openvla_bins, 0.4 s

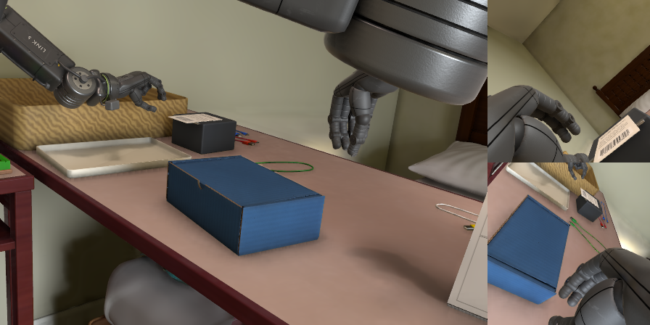R 137 -25 686, -10 96 27, -32 -29 90, 20, tips 13 23 105, 17 56 105, 3 56 106, -10 56 102, -23 58 92. L -202 -140 1196, 48 51 72, -52 82 -24, 20, tips 13 -23 104, 19 -55 106, 5 -56 105, -8 -34 56, -18 -33 50. Base. Camera 1124, 10 -96 -27

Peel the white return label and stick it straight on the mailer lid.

128 128 128 128 128 128 64 128 128 128 128 128 128 128 128 128 128 128 128 128 128 128 150 143 147 141 133 114 63 128 128 128 128 128 128 128 128 128 128 128 128 128 128 128 128 128 128
